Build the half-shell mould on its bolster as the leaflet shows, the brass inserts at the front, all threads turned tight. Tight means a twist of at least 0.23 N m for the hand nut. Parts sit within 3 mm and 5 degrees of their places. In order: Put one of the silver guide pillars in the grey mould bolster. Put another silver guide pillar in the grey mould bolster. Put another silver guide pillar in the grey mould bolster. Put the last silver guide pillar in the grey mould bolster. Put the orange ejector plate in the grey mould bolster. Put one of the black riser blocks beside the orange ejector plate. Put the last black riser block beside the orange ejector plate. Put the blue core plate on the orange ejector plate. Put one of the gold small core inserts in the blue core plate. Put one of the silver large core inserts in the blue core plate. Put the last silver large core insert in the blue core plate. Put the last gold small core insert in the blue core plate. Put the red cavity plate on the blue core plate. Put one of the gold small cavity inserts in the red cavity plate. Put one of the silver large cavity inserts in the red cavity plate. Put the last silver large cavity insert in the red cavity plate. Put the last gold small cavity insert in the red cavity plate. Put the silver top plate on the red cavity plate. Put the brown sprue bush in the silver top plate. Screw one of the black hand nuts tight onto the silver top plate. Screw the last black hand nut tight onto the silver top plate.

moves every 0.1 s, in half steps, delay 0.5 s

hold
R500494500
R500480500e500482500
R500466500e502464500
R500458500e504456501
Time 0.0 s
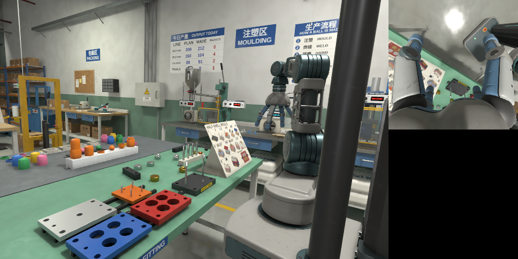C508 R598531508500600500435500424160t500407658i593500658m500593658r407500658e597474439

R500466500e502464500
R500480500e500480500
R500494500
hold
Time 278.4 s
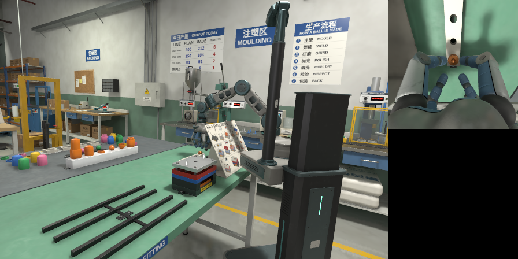C508 R513583613500600500477500597046t500467658i532500658m500532657r468500658e573484590

R497550493e487524504
R498544498
R500530500
R498514500
hold
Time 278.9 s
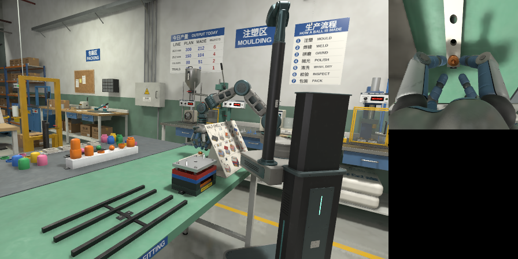C508 R513587613500600500477500597046t500467658i532500658m500532657r468500658e571485591

Rt500500499
hold
hold
Ri488500500m500488500r512500500
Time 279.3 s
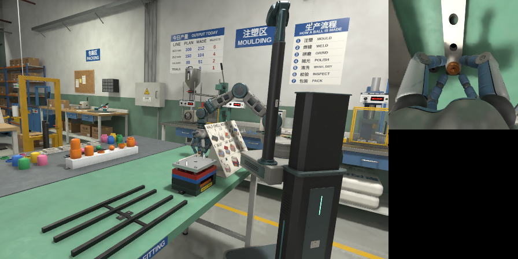C508 R513594612500600500477500597046t500467658i533500658m500532657r468500658e569489591

Rt500499500
Ri498500499m500494500r504500499
Rt500504499i492500496m500494496r508500496
Rt500509497i486500492m500487492r514500492
Rt500512496i481500491m500483491r519500491
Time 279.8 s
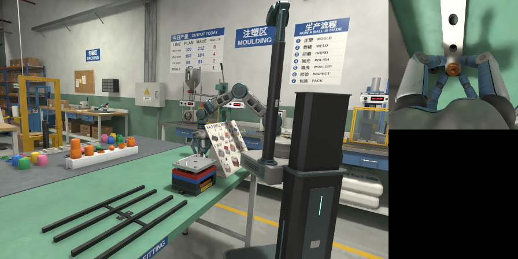C508 R513594612500600500478500597045t500467657i532500658m500531658r468500658e569489591

R500496498
R500484498
R500466498
R499448496
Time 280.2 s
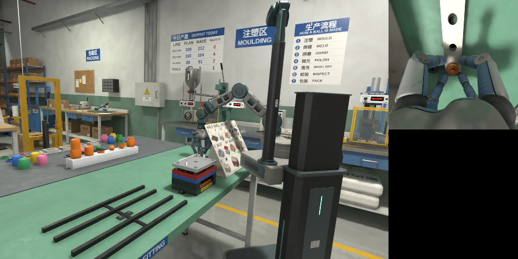C508 R513593613500600500478500598045t500466657i531500658m500530658r469500658e569489591

R499448496t500504499i492500497m500493498r507500497
R497450493500498500500t500496504i508500506m500508506r492500506
R498460490500496500500t500503504i509500507m500508507r492500507
R497480491i507500506m500506505
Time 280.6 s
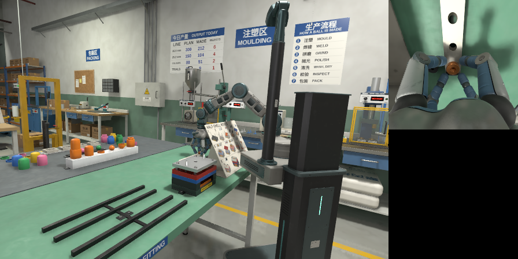C508 R513591612500600500478500597023t500476654i519500653m500518653r482500653e570487591

Rt500503501i500500502m500500502r500500502
Rt500501499m500498499r502500499
Rt500505497i491500496m500491496r510500496
R502502500t500490500i511500500m500510500r489500500
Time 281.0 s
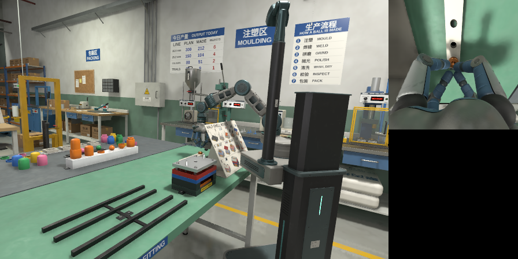C508 R512580611500600500476500597023t500476657i518500655m500519655r482500655e573483589

R501506504t500486501i515500501m500515501r485500501
R503510507500502500500m500515502r484500502
R503512509m500508501
R503512509500502500500
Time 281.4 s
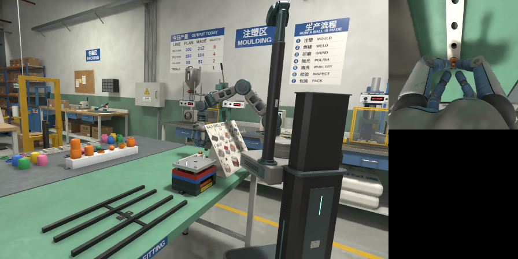C508 R512580610500600500476500597015t500482656i516500656m500516655r484500655e573483589

R503506505
hold
hold
R500500500
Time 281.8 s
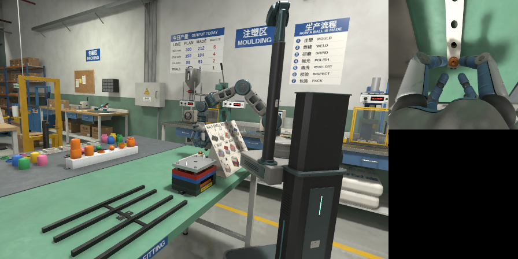C508 R512582612500600500477500597045t500467657i532500657m500532657r468500657e573484590

hold
hold
R500510500
R500522500
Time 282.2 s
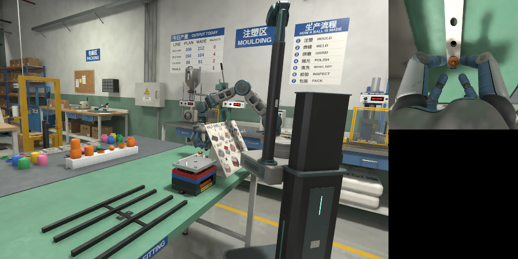C508 R513583612500600500477500597046t500467657i533500658m500532657r467500657e573484590

R500538500
R500548500
R502544500
R502530500
R500514500
hold
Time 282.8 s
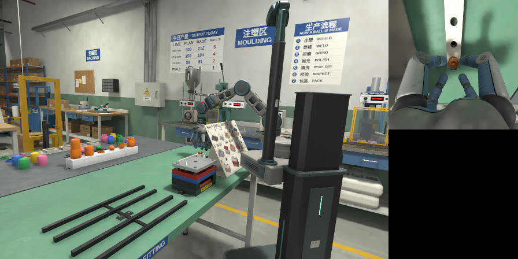C508 R513587612500600500477500597046t500467657i533500658m500532657r467500657e571486591

hold
R502504500t500511500i490500500m500489500r511500500
hold
Rt500499500i489500501m500501500r499500500
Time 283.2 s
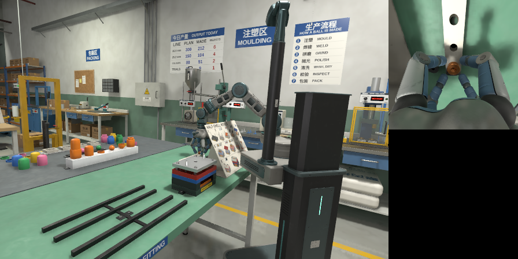C508 R513593612500600500477500597046t500467657i532500657m500532657r467500657e569488591

Rt500504498i501500500m500494498r504500498
Rt500508496i497500497m500489495r510500495
Rt500512496i493500495m500483494r516500494
Rt500513495i490500495m500482492r517500493
R498504500500502500500i491500496m500482493r516500494
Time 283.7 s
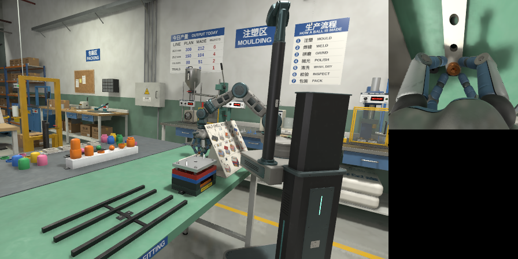C508 R513593612500600500477500597042t500470659i525500657m500531659r470500659e569488591

hold
hold
R498496500
R498490500
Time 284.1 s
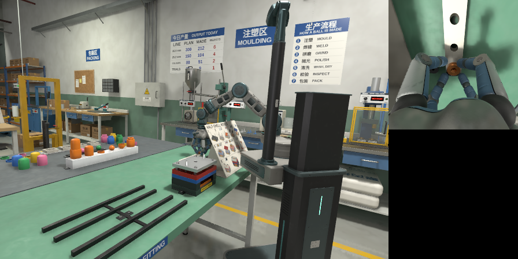C508 R513593612500600500477500597042t500470658i523500655m500531658r470500658e569488591

R498482500
R496478499
Rt500505498
R500496500t500501500i498500499m500497499r503500499
Rt500501501i498500500m500498500r502500500
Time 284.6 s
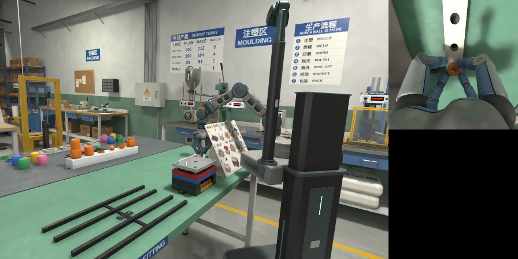C508 R513593612500600500477500597042t500471658i524500655m500531658r471500658e569488591

Rt500497504i506500506m500506506r494500506
Ri506500505r494500505
Rt500500502i503500504m500504504r496500504
Rt500501500i500500501m500499500r501500500
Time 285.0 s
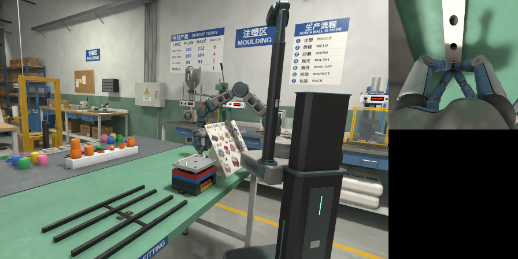C508 R513590612500600500477500597013t500482654i516500652m500514652r486500652e570487591

R500498500t500501499i498500499
R500496500t500497500i502500500m500502500r498500500
R500494500t500493500i507500500m500508500r492500500
Rt500492501i509500501m500510501r490500501
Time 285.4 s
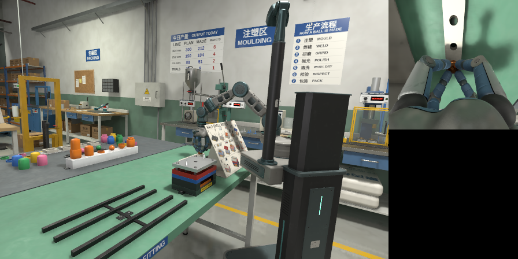C508 R513590612500600500477500597020t500480657i520500657m500519657r481500657e570487591

Rr492500501
hold
Ri502500500m500502500
Rt500499500
hold
